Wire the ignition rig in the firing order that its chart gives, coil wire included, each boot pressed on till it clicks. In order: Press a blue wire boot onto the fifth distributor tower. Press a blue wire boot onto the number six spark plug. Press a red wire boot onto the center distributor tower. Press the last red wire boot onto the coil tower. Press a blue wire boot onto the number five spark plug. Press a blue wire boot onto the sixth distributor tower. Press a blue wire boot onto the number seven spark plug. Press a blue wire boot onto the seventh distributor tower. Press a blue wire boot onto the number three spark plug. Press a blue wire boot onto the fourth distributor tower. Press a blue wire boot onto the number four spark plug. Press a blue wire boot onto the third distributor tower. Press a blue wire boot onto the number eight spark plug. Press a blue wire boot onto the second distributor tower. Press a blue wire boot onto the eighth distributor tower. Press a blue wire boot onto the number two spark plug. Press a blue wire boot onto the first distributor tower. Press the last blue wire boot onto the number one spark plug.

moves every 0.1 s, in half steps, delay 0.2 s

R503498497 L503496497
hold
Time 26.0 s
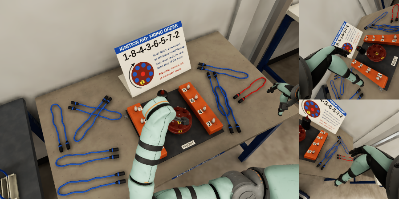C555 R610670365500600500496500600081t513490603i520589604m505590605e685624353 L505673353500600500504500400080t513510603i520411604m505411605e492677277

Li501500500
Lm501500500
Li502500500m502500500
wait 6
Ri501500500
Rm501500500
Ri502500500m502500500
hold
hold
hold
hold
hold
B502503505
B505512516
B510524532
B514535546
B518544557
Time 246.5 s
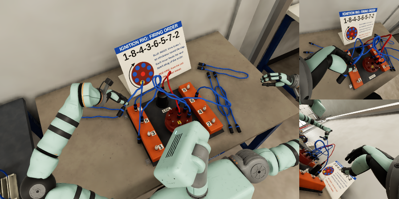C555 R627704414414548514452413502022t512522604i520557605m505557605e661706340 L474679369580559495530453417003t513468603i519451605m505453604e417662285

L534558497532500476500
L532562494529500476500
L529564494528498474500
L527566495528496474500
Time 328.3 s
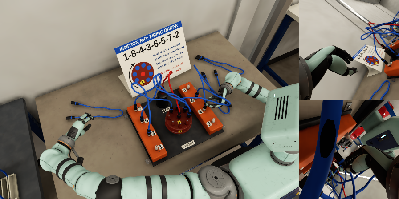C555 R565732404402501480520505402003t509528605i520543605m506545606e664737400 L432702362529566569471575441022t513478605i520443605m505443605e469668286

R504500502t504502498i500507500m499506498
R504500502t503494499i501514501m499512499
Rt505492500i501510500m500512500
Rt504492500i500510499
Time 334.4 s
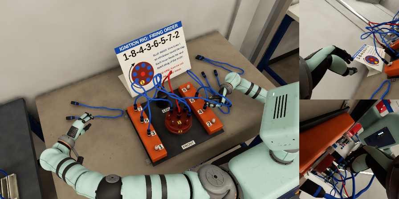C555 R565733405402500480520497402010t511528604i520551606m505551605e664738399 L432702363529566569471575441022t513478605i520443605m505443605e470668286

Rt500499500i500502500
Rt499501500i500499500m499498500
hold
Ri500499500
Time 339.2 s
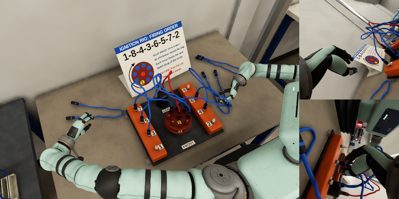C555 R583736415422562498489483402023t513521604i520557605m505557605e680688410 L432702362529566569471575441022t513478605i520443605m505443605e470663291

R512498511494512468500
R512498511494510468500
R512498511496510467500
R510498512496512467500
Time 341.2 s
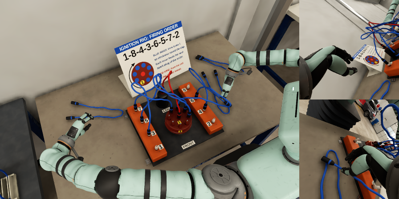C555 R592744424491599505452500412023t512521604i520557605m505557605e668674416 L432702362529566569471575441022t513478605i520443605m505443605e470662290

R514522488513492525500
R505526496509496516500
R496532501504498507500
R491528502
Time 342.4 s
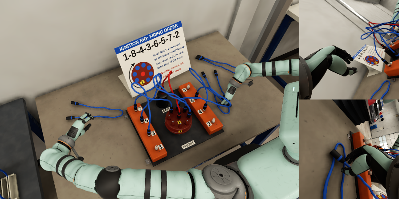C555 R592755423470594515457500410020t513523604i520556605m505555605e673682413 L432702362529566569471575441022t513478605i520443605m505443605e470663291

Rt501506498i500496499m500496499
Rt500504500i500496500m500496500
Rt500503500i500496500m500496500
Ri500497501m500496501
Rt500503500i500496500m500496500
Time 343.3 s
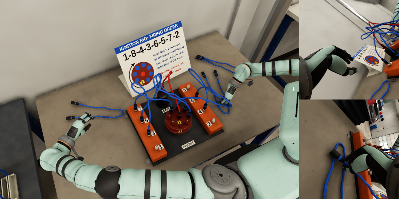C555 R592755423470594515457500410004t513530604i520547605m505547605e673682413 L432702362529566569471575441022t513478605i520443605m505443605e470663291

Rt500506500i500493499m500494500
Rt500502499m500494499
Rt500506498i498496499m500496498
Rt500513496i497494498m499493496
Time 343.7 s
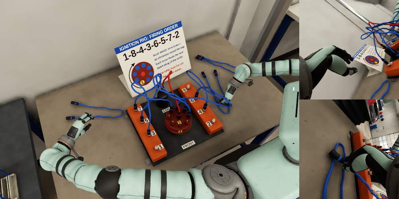C555 R592755423470594515457500410002t513530606i522544606m506544607e673682413 L432702362529566569471575441022t513478605i520443605m505443605e470663291

Rt501518495i497493497m499492496
Rt501518495
hold
hold
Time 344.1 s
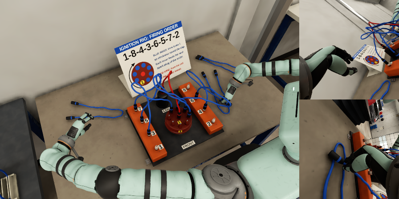C555 R592755423470594515457500410000t513530605i521543606m506542607e673682413 L432702362529566569471575441022t513478605i520443605m505443605e470663291

hold
Ri497491497
hold
hold
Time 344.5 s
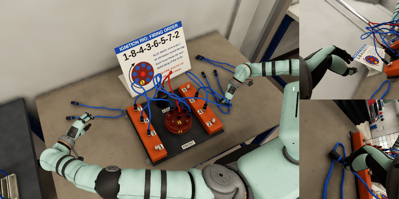C555 R592755423470594515457500410000t513531605i521543606m507543607e673682413 L432702362529566569471575441022t513478605i520443605m505443605e470663291

hold
hold
R506478498t502519493i497490496m497490494
R509456495t502524491i496488495m497488493
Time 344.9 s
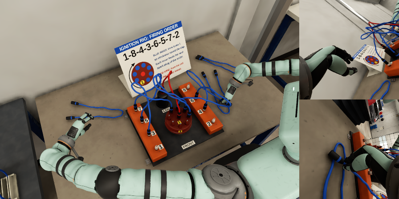C555 R592755423470594515457500410000t513531606i521543606m507543607e673682413 L432702362529566569471575441022t513478605i520443605m505443605e470663291

R514440491497502503500t502524490
R518430487494504505500
R520432486487506513500
R518438485480510522500
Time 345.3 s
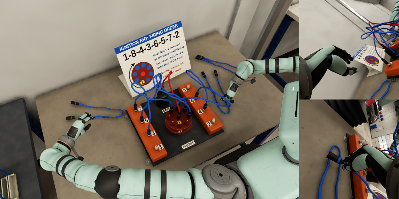C555 R594746422469594514456499410000t514531606i523542605m505542606e679675412 L432702362529566569471575441022t513478605i520443605m505443605e470663291

R518442485478514526500
R516448484481512527500e542496478
R509468489487506519500
hold
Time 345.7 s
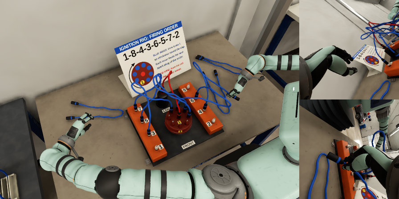C555 R597732418455589505450480416000t514531606i523542605m506542606e689673407 L432702362529566569471575441022t513478605i520443605m505443605e470663291

Rt501522491i494491496m499489494
Rt500516494i495493497m499492496
Rt500514496i496494498m500493497
hold
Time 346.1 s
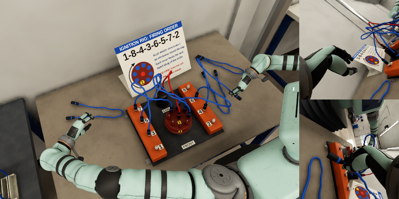C555 R597730417450587502450474417000t513531606i522542606m504542606e690673406 L432702362529566569471575441022t513478605i520443605m505443605e470663291

Ri497493497
Rt501515495
Ri497492497m499492496
Rt501515495
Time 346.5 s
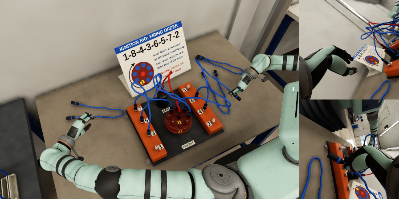C555 R597730417450587502450474417000t513531606i521543606m506542607e690673406 L432702362529566569471575441022t513478605i520443605m505443605e470663291

hold
Rt501516495
hold
Rt501517494i496491497m498491495
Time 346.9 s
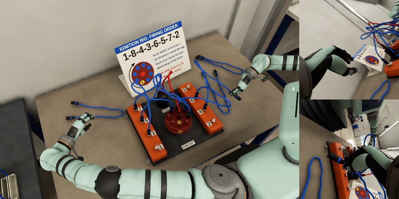C555 R597730417450587502450474417000t513531606i522543606m507542607e690673406 L432702362529566569471575441022t513478605i520443605m505443605e470663291

hold
Rt501518494
R503490495497502503500i497491496
R508470485489508515500t502519493m498491495
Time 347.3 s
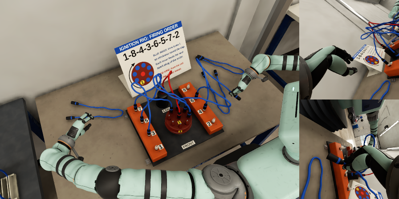C555 R597730417450587502450474417000t512531606i521542606m507541606e690673406 L432702362529566569471575441022t513478605i520443605m505443605e470663291

R513454478482512525500t502520493
R514448473480512530500t502522492i496490496m497490495
R511448473482512531500t502524491m497489494
R508448472482510531500t502526490i495489495
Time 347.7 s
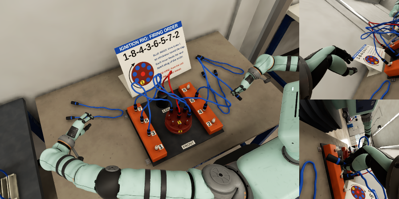C555 R599723414440580498449460424000t513530606i522542605m507541606e697673402 L432702362529566569471575441022t513478605i520443605m505443605e470663290

R504448471483510533500m497488493
R501450467484510534500
R500450466484510534500t503525490
R496450464486508536500
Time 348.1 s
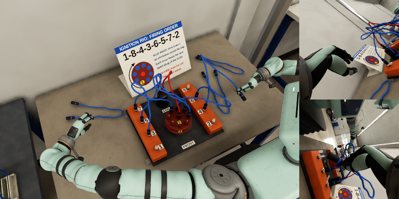C555 R599711408423563495455440434000t512531606i521541605m506541607e704674396 L432702362529566569471575441022t513478605i520443605m505443605e470663291

R492452460488508536500
R487452456492508538500
R480452451495508538500
R470454449500510537500
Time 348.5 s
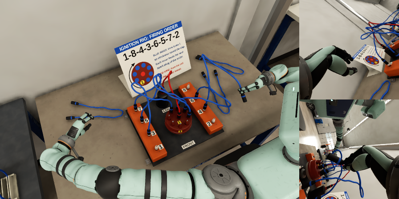C555 R597700399409541495469424443000t512531606i522541605m507541607e708679391 L432702362529566569471575441022t513478605i520443605m505443605e470663291

R462456446504510536500
R451458445511512532500
R441464445519516526500
R434472449523518518500
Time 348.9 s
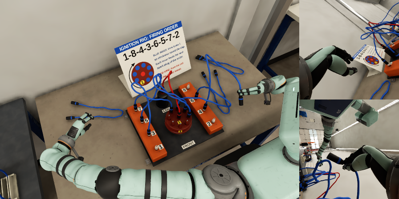C555 R589690389401516503486419444000t512531606i522541605m507541607e705695391 L432702362529566569471575441022t513478605i520443605m505443605e470663291

R429482455526520509500
R429490463528522502500
R433494470529524497500
R437498477526526491500
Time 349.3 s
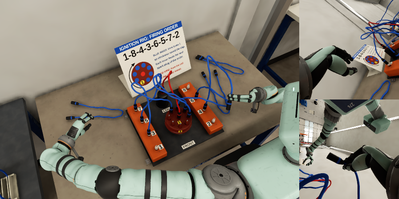C555 R573685379402502518486428432000t512531606i522541605m507541607e689715392 L432702362529566569471575441022t513478605i520443605m505443605e470663291

R439502483525526489500
R443506488524528488500
R444508489522528486500
R445510494521528485500e414530488
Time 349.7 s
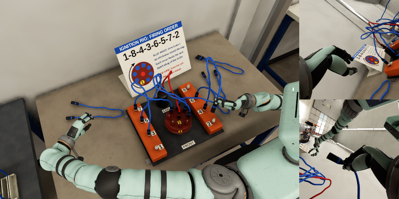C555 R559685376407502538468444424000t512531606i521541605m507541607e670725393 L432702362529566569471575441022t513478605i520443605m505443605e470663291

R446512495518528485500
R448512497517530483500
R450512500517530483500
R452514501517530483500
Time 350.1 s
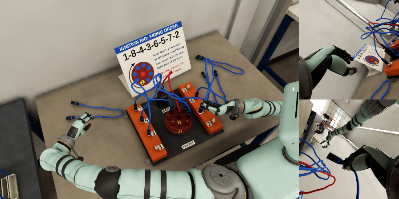C555 R547688375418505557447459426000t512531606i521541605m507541607e652732389 L432702362529566569471575441022t513478605i520443605m505443605e470663291

R453516503516532484500
R454516505514532483500
R455516506514532483500
R457518508513532484500
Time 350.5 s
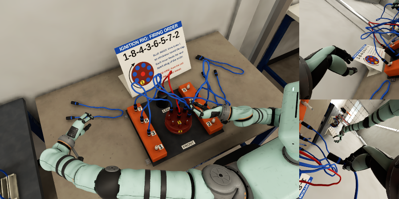C555 R536692377434506575426475437000t512531606i522541605m507541607e635735381 L432702362529566569471575441022t513478605i520443605m505443605e470662291

R458520506511532483500
R460520508511532483500e439488470
R461522509510532484500e440474490
R464524510510532484500e442468499
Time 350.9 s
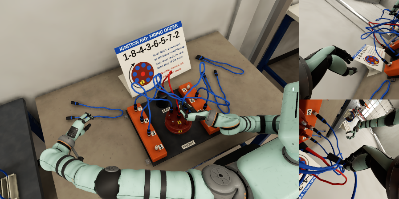C555 R527697379454505589411491455000t512531606i522542605m507541607e621734373 L432702362529566569471575441022t513478605i520443605m505443605e470662291

R466526513510530487500e447466502
R471530512505522491500e461470507
R479534510503514495500e476476512
R491532505e491482518
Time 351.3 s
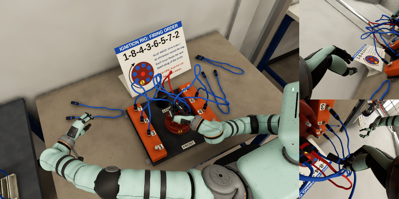C555 R519703383476503597403503476000t512531606i522542605m507541607e611728373 L432702362529566569471575441022t513478605i520443605m505443605e470662291

R498524501e498486520
R503512500e499490511
R504502499499500498500e498496504
hold
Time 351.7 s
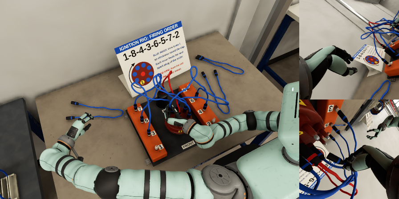C555 R517710384481502598402505481000t512531606i522542605m507541607e611725377 L432702362529566569471575441022t513478605i520443605m505443605e470662291

hold
hold
hold
hold
hold
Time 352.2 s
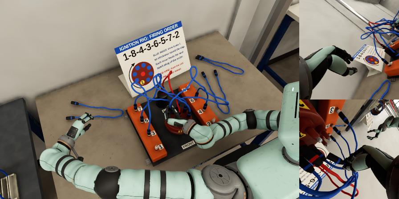C555 R517710384481503598402505481000t512531606i522542605m507541607e610725377 L432702362529566569471575441022t513478605i520443605m505443605e470662291

hold
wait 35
R503498500499500511500e501494510
R501500502495500522500e503488519
R501500502493500526500e501486520
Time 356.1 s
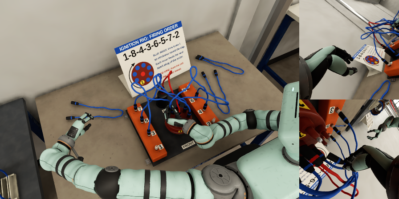C555 R517710384481502598402504481000t512531606i522542605m507541607e611725378 L432702362529566569471575441022t513478605i520443605m505443605e470662291

R501500502495500528500e500486518
R501500502495500528500e500488516
R501500502494498524500e497488513
R503498500496498514500
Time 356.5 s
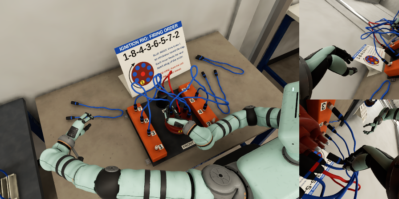C555 R516711384480503598403483481000t512531606i522542605m507541607e611722381 L432702362529566569471575441022t513478605i520443605m505443605e470662291

hold
hold
R503498497
R503502497
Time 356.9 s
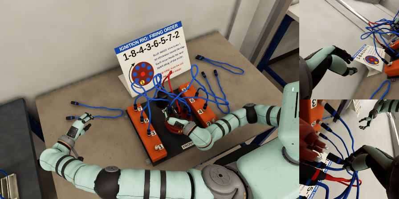C555 R516711385479503598405474481000t512531606i522542605m507541607e611722382 L432702362529566569471575441022t513478605i520443605m505443605e470662291

R503504497t503524490
R504506499
R504506499
R503508500
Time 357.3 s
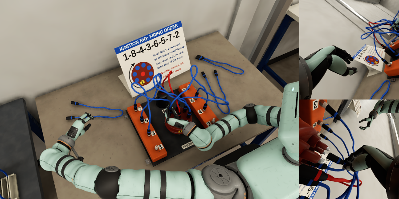C555 R516713384479503598405474481000t512531606i521542605m507541607e612722382 L432702362529566569471575441022t513478605i520443605m505443605e470662291

R502508499t503524491
R503508497500502500500m497489494
R506508498501502502500
R507508496
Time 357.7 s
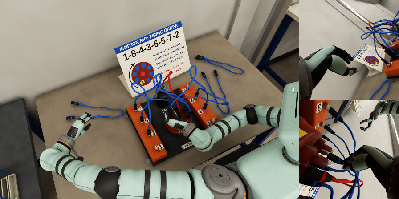C555 R517715384480503598405474481000t512531606i521542605m507541607e612723381 L432702362529566569471575441022t513478605i520443605m505443605e470662291

R507508496501500502500
R506508498501500502500
R504508499
R502510499
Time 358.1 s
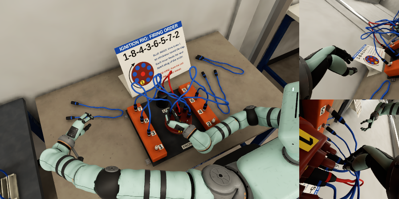C555 R517717384480502598406473481000t512531606i521542605m506541607e613724381 L432702362529566569471575441022t513478605i520443605m505443605e470662291

R502514499e498498501
R503512500
R503514500
R503518500
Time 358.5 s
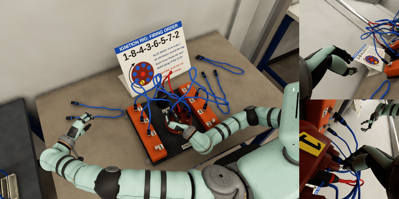C555 R517718384480501598406473481000t512531606i521542605m506541607e613724381 L432702362529566569471575441022t513478605i520443605m505443605e470662291

R503522500
R503524500
R503526500
R501526502
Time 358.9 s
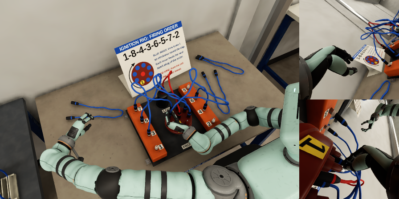C555 R517719384480501598406472481000t511532606i521543606m505541607e613724381 L432702362529566569471575441022t513478605i520443605m505443605e470663291

R501498502499500498500
hold
hold
hold
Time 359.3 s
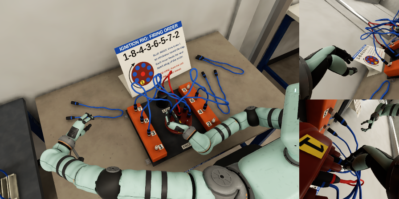C555 R517719384480501598406472481000t511532606i521542606m505541607e613724381 L432703363529566569471575441022t513478605i520443605m505443605e470663291

hold
hold
hold
L503498500
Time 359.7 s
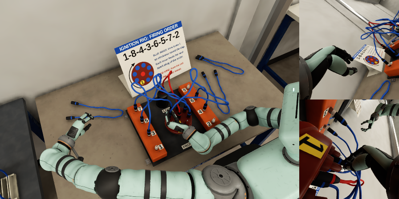C555 R517719384480501598406472481000t511532606i522542606m505541607e613724381 L432702362529566569471575441022t513478605i520443605m505443605e470662291

R504502499497500500500t504522492i496490496m499490494
R504500499t503511496i498497499m500499497
R503498500t502497498i500508500m501511498
Rt503489499i500515501m501516499
Rt503486500i499514500m501516500
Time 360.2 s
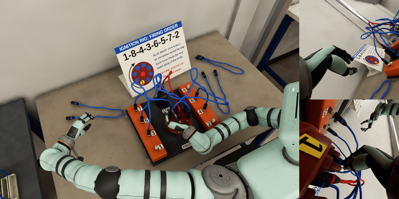C555 R517719384480502598406472481000t510533605i521543606m504542606e613724381 L432702362529566569471575441022t513478605i520443605m505443605e470663291

Rt502488500i499510499m500509500
R503496497t501495500
Rt500499500i499501499m500499500
R504496499504500492500t500502500m500499500
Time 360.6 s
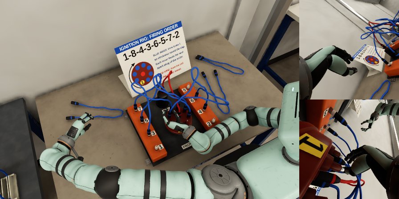C555 R517719384480502598406472482025t513520604i520557606m505558605e613725381 L432702362529566569471575441022t513478605i520443605m505443605e470662291

R503494497508500478500
R502492499508500469500
R502492499509500467500
R502494499508500475500
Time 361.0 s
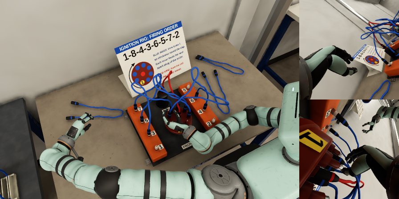C555 R517718384480501598403483481024t513521604i520558605m505557605e612723382 L432702362529566569471575441022t513478605i520443605m505443605e470662291

R502496499504500489500
R504496499
R504496499500500500500
Ri500499500m500499500
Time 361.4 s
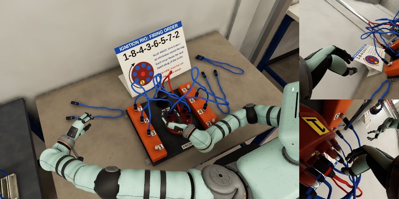C555 R517718384480499598402499480024t513521604i520558605m505557605e612722382 L432702362529566569471575441022t513478605i520443605m505443605e470662291

Rt500504499
Rt499502500m500499500
Rt500501500
Rt500504499i500498499m500498499
Rt500499500i500499500m500500501
Rt500503500m500499500
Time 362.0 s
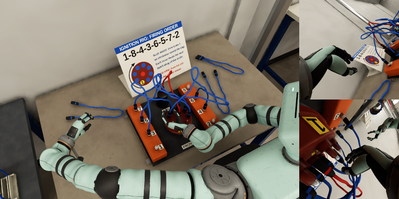C555 R517718384480500598402499480019t513524604i520556605m505556605e612722382 L432702362529566569471575441022t513478605i520443605m505443605e470662291

Rt500505499i500498500m500498499
Rt500500501i500499501m500499500
Rt500499500i501500500m500499500
Rt500504499i500498500m500497500
Rt500503500i500495500m500496500
hold
